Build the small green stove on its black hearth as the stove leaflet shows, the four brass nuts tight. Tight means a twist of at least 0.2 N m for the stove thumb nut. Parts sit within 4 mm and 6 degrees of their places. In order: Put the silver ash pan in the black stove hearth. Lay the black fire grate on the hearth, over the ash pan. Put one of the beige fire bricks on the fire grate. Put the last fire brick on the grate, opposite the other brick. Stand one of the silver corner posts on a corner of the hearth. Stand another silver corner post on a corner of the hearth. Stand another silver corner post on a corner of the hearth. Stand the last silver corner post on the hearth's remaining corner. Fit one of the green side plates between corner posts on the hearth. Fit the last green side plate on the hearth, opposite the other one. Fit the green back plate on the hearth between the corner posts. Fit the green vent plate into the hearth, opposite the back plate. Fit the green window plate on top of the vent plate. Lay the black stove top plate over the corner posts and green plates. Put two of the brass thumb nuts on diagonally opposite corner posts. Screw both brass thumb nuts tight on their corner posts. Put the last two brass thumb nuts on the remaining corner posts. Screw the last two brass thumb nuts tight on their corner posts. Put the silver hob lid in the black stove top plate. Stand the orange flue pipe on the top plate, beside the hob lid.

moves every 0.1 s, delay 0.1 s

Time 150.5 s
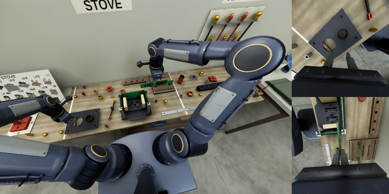C557 R509621355501600500481500598005e564539305 L379656306501600500583499445038e399540256

R458495456
R458496456
R462500460
R465505463
R474513472
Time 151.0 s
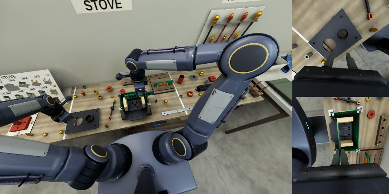C557 R486621333501600500481500598005e555537304 L379656306501600500583499445038e399540256

R483520481
R493518492
R499513497
R501506499
hold
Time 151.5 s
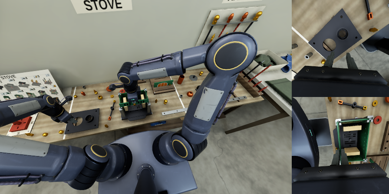C557 R479630326500600500481500598005e548538308 L379656306501600500583499445038e399540256

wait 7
R502499500
hold
hold
hold
hold
hold
hold
R500499499
R500501498
R500503498
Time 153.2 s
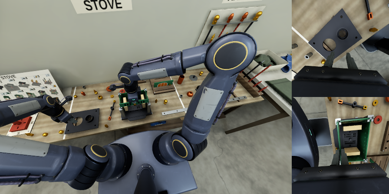C557 R479630326500600500481500598005e548538309 L379656306501600500583499445038e399540256

R500504499
R501504500500500501500
R501504499
R501503499
R501503499
